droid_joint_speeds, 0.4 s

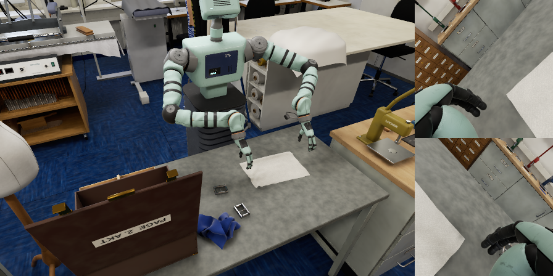R joints 56 34 -62 95 54 -90 97, 526 -79 100, -1 0 -100, 100 0 -1, 69, tips 13 -2 104, 18 80 105, 3 80 105. L joints 53 61 -66 99 56 -64 81, 536 254 102, 0 0 -100, -100 0 0, 69, tips 13 2 104, 18 -80 105, 4 -80 105. Torso joints 313. Base. Camera 1308 -578 935, -74 30 -61, 38 92 -2

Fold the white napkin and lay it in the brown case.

[0.05, -0.54, -0.12, -0.65, -0.32, 0.13, 0.12, 0.18, 0.000, -0.002, 0.001, 0.000, -0.001, 0.000, 0.000, -0.003, 0.000, 0.01, -0.51, -0.07, -0.39, -0.25, 0.06, -0.04, 0.18, 0.000, 0.000, 0.000, 0.000, 0.000, 0.000, 0.000, 0.000, 0.000, 0.000, 0.000, 0.000, 0.000]
